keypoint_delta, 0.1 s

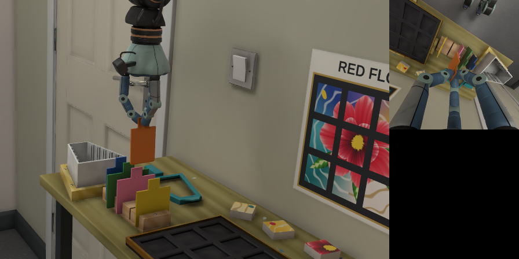R -80 282 1045, 1 100 0, -57 1 82, 0, tips 0 -9 145, 5 4 145, -5 4 145. Camera 494, 2 27 96, 100 -8 0

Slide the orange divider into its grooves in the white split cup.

R473480530521500475484500528t500526482i472481473m529481472
